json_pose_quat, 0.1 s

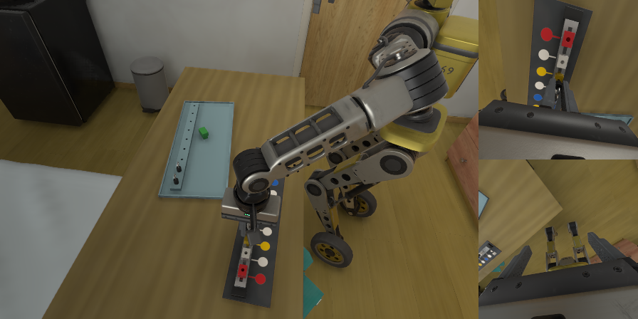R 341 -16 300, 0 0 -100, 0 -100 0, 110. L 136 708 61, 0 0 -100, 91 41 0, 12. Base. Camera -30 984 641, 39 -56 -73, -81 -59 1
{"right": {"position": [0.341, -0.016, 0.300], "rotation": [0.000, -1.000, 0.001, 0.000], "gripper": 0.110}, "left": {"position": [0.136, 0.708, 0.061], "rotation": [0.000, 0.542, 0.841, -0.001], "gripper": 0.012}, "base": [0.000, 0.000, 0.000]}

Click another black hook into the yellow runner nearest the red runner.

{"left": {"position": [0.136, 0.707, 0.056], "rotation": [0.001, 0.542, 0.841, 0.000], "gripper": 0.000}}
